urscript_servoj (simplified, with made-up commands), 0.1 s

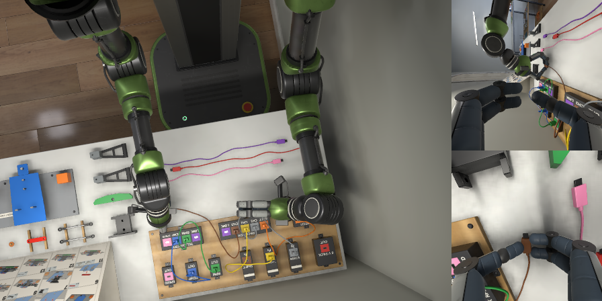R joints -4 -5 109 -9 -64 -167, 497 -206 1, 0 0 -100, -99 14 0, 8, tips 0 -13 128, 12 12 130, -12 12 130. L joints -3 16 94 37 -108 -86, 525 3 155, -16 -95 -26, 9 25 -97, 13, tips 0 16 129, 12 -15 130, -12 -14 130. Torso joints 635. Base. Camera 461 -22 1401, -7 2 -100, 18 98 0
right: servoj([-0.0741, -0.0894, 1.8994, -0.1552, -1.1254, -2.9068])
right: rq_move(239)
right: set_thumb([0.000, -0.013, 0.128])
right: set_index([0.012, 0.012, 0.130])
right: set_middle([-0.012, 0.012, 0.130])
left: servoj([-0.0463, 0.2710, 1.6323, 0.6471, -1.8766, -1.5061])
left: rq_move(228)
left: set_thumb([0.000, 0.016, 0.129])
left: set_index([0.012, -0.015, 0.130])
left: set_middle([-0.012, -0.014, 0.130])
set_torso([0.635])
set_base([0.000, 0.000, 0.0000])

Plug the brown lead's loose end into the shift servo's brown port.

right: servoj([-0.0751, -0.0926, 1.9679, -0.1549, -1.1687, -2.8852])
right: rq_move(255)
right: set_thumb([0.000, -0.005, 0.124])
right: set_index([0.012, 0.006, 0.127])
right: set_middle([-0.012, 0.006, 0.127])
left: servoj([-0.0462, 0.2705, 1.6332, 0.6471, -1.8768, -1.5061])
left: rq_move(227)
left: set_thumb([0.000, 0.016, 0.130])
left: set_middle([-0.012, -0.015, 0.131])
set_base([0.000, 0.000, 0.0003])
